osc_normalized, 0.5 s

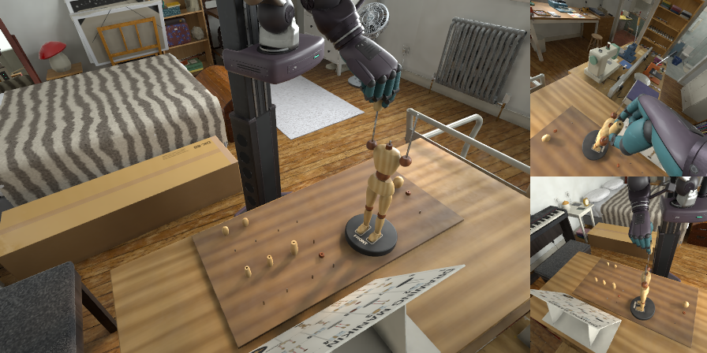R 525 -216 415, 3 26 -97, 98 -17 -2, 7, tips 15 31 124, 15 61 126, 7 45 63, -11 43 56, -22 42 51. Base. Camera 764 -793 721, -55 53 -64, 74 67 -8

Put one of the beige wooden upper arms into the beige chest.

[0.004, -0.003, -0.410, 0.000, 0.000, 0.000, 1.00, 0.000, 0.000, 0.000, 0.000, 0.000, 0.000, 0.000, 0.000, 0.000, 0.000, 0.000, 0.000, 0.000, 0.000, 0.000, 0.000, 0.000, 0.000]
